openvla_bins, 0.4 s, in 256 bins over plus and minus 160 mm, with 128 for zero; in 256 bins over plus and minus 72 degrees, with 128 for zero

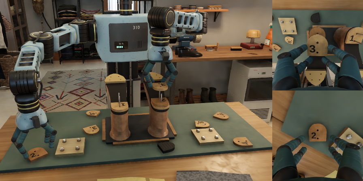R -317 179 755, 0 93 37, 74 -25 62, 63, tips 18 -39 131, 19 40 131, -19 39 131, -19 -39 131. L 80 -30 840, 0 93 38, -99 4 -12, 49, tips 19 32 131, 19 -33 131, -19 -20 129, -19 19 128. Base. Camera 1383, 0 -93 -37

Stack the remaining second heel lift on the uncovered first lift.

128 147 135 128 128 128 143 128 128 128 128 128 128 128 128 128 128 128 128 129 142 126 128 128 128 78 128 128 128 128 128 128 128 128 128 128 128 128 128 128 128
